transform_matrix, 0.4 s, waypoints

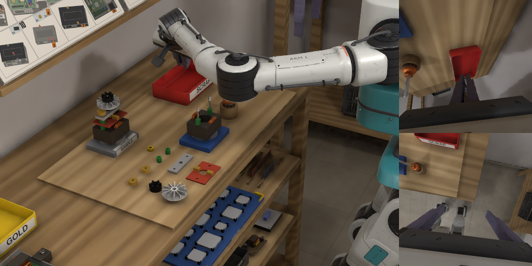R 355 -153 205, 0 0 -100, 0 -100 0, 128. L 625 83 133, 28 -62 -73, 96 11 27, 7. Base. Camera -198 1517 955, 40 -74 -54, -89 -46 -3
right matrix: 1.000 -0.001 0.000 0.355 -0.001 -1.000 -0.001 -0.153 0.000 0.001 -1.000 0.205; gripper: 0.128
left matrix: 0.089 0.957 0.275 0.625 0.775 0.107 -0.623 0.083 -0.626 0.269 -0.732 0.133; gripper: 0.007
base: 0.000 0.000 0.000

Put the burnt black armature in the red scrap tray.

right matrix: 1.000 -0.001 0.000 0.355 -0.001 -1.000 0.000 -0.153 0.000 0.000 -1.000 0.205
left matrix: -0.189 0.962 0.198 0.653 0.705 0.273 -0.655 0.051 -0.684 0.016 -0.730 0.076; gripper: 0.000
